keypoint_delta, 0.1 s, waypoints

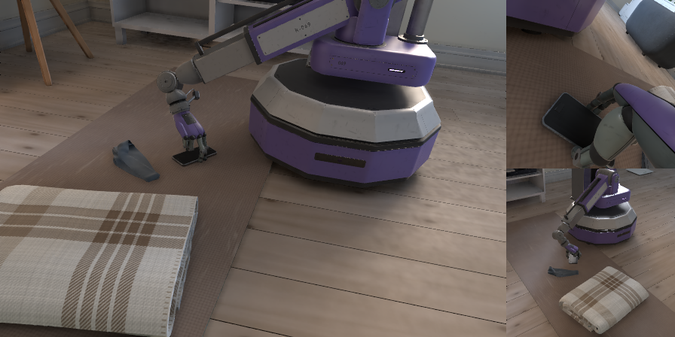R -135 615 1050, 0 100 0, 68 0 -74, 64, tips 15 7 122, 24 85 123, 6 86 123, -8 29 64, -17 31 57. Camera 635, 4 53 85, 100 -8 0

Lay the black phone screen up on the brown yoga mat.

R500501500497501504504501496t500497500i500503500m500503500r500500500l500500499
